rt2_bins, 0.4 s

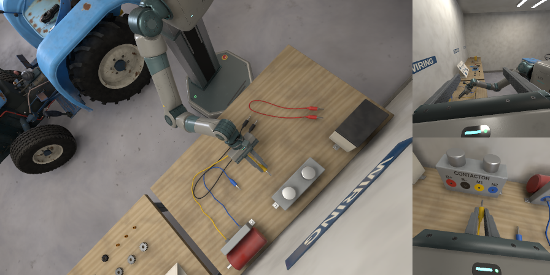R 735 -417 69, 71 -8 -70, -12 -99 0, 16. L 546 88 572, -18 -98 -7, -98 17 10, 128. Base. Camera 837 -505 1181, -33 4 -94, 77 59 -24

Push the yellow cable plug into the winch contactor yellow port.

0 152 132 121 128 128 125 255 128 128 128 128 128 128 0 128 128 128
